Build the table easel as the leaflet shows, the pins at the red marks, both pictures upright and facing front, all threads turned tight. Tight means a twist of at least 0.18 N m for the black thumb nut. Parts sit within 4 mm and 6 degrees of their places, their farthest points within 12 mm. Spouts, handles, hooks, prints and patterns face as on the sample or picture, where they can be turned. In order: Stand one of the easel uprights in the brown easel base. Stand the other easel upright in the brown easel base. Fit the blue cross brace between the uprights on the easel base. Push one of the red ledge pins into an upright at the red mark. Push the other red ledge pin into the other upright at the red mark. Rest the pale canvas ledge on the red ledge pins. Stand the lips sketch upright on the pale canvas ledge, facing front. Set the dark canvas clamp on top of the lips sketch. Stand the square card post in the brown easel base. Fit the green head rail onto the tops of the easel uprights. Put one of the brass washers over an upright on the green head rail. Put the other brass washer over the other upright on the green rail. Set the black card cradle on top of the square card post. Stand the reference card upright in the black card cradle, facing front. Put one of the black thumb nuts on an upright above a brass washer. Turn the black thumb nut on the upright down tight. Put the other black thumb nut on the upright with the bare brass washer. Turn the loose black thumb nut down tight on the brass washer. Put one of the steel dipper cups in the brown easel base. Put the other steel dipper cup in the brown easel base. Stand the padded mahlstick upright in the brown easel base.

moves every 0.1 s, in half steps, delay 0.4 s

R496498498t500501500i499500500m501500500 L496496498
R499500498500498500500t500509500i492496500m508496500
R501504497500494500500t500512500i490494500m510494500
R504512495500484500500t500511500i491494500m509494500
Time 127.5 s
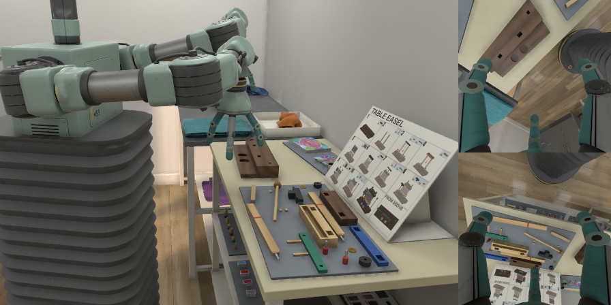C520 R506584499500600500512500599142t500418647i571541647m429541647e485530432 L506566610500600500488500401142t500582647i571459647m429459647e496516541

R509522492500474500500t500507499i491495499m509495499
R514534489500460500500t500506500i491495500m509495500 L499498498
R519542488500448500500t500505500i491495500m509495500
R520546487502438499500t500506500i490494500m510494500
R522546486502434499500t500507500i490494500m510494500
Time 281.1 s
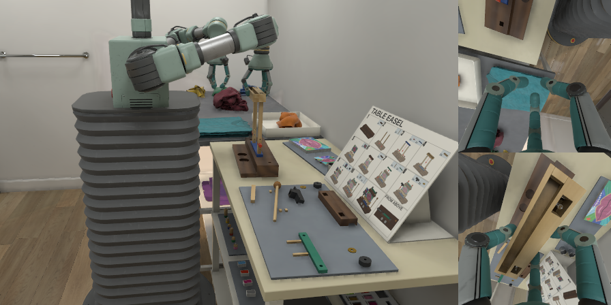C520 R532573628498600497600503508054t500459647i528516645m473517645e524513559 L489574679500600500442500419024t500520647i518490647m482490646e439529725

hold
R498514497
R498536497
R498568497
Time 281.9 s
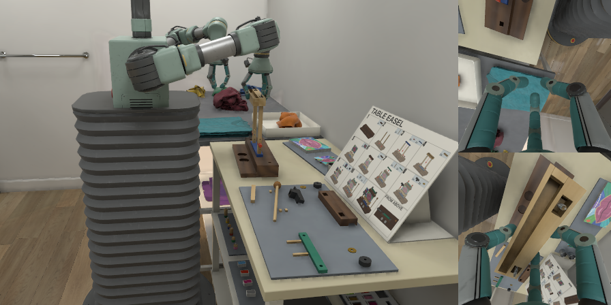C520 R532577628497600500600503508054t500459647i528516645m473517645e526515558 L489574679500600500442500419024t500520647i518490647m482490646e439529725

R498606497
R496596498
R498580497
R499558498
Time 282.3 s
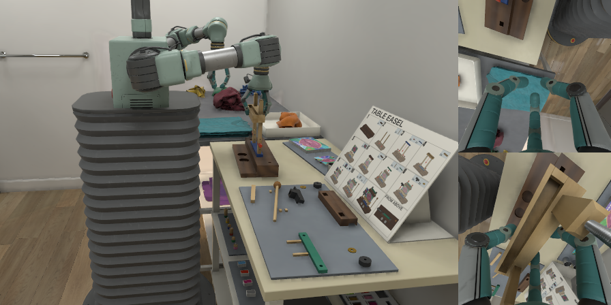C520 R532594628497600499600503508054t500459647i528516645m473517645e528527558 L489574679499600500442500419024t500520647i518490647m482490646e439529725

R499538498
R499520498
hold
hold
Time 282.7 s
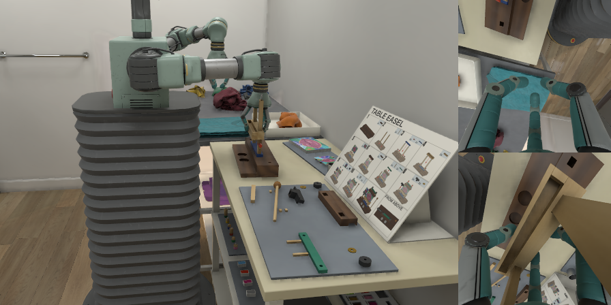C520 R532610628497600499600503508054t500459647i528516645m473517645e529539558 L489574679500600500442500419024t500520647i518490647m482490646e439529725

hold
hold
Rt500509498i499496499m501496499
Rt500501500i500500501m501500500
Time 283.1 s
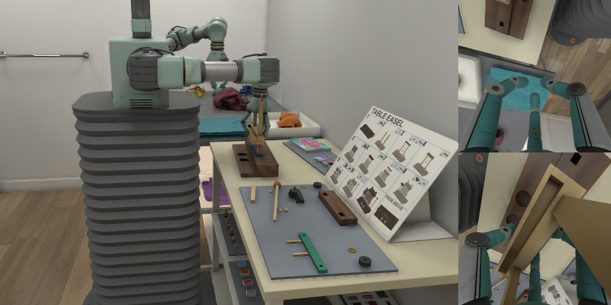C520 R532613628498600500600503508054t500458647i528516645m473517645e529542559 L489574679500600500442500419024t500520647i518490647m482490646e439529725

Rt500499500i501501500m499501500
R498500497t500498500i503501500m497501500
Rt500497500i504501500m495501500
Rt500496500i504501500m496501500
Rt500497500i503501500m497501500
Rt500501500
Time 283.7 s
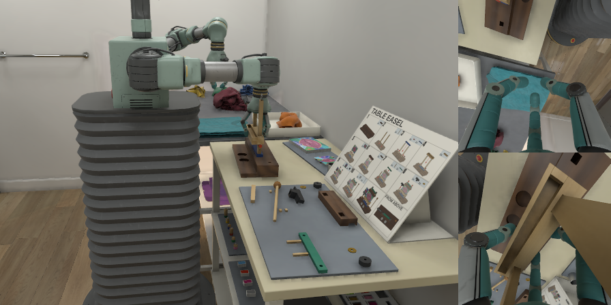C520 R532614628497600500600503508056t500457647i528518645m473518645e529543559 L489574679500600500442500419024t500520647i518490647m482490646e439529725

Rt500503500i504502501m495502501
Ri505502501m495502501
Ri504502501m495502501
Ri503501501
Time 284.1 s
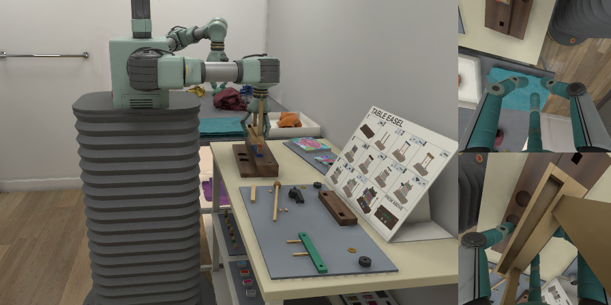C520 R532614628497600500600503508064t500453647i532519645m469519645e529543558 L489574679499600500442500419024t500520647i518490647m482490646e439529725

hold
Ri501501500
R498494497 L498494497
R498480497 L498480497
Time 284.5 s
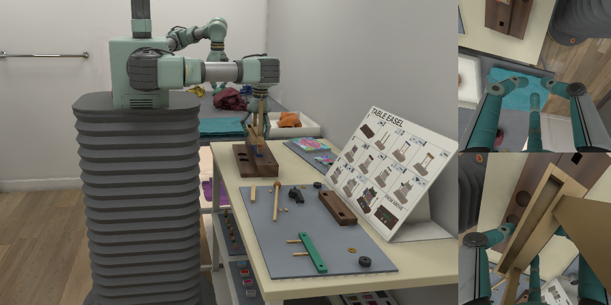C520 R532614628497600500600503508070t500455647i536521646m463521646e529543558 L489574679500600500442500419024t500520647i518490647m482490646e439529725

R498456497 L498460497
R496416498 L498436497
R496380498 L498420497
R496352498 L498426497
R496338498e484396505 L498442497
R496334498e478396507 L498468497
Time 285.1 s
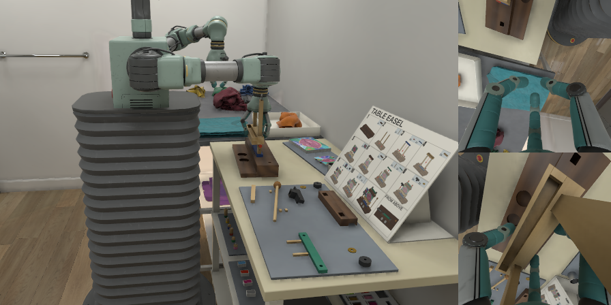C520 R532612628497600500600503508072t500455647i538522646m463522646e529541558 L489572679500600500442500419024t500520647i518490647m482490646e439529725

R497334495500502500500e473398506 L498484497
R496344479501510497500
R497362454500522493500
R497406409501536490500
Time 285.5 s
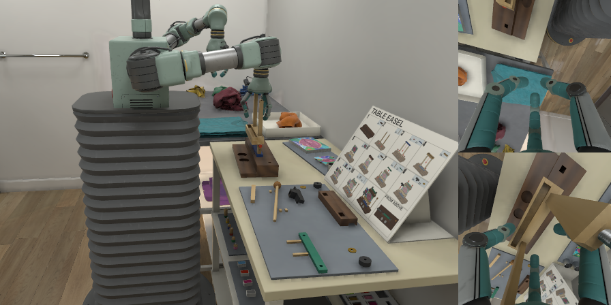C520 R532591628498600500600502508071t500456647i538522646m463522646e528526558 L489561679500600500442500419024t500520647i518490647m482490646e440524724

R496450370501546487500 L498496497
R493490343502548489500e510458352
R491508333502544492500e507478344
R488518332502536496500
